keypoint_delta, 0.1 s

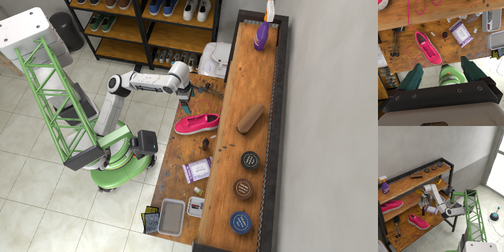R -7 1056 599, 20 97 -12, -21 -7 -98, 94. Camera 1517, -1 91 41, 100 1 0

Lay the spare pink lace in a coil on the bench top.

R502524520528498477496492487
